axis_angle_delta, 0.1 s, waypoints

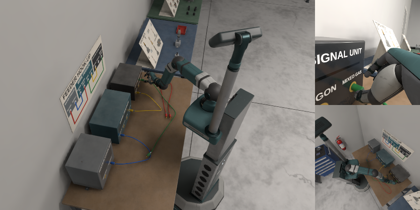R 751 -151 936, 72 23 -66, 58 -72 39, 21, tips 15 22 124, 15 72 126, 6 43 74. Base. Camera -339 1058 2438, 41 -52 -75, -76 -64 4

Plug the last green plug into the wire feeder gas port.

position: -5.1 3.3 2.6; rotation: 0.10 -0.10 0.99 0.7; gripper: 2.1; thumb: 0.0 0.0 0.0; index: 0.0 0.0 0.0; middle: 0.0 0.0 0.0
base: 0.0 0.0 0.0
